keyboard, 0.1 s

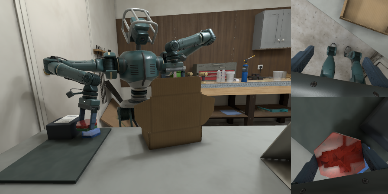R -284 245 622, -16 97 -21, -77 1 64, 86. L 158 100 812, 4 99 -9, -95 1 -30, 105. Base. Camera 331, -1 20 98, 100 4 0

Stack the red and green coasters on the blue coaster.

R> a1 f7 w15 x10
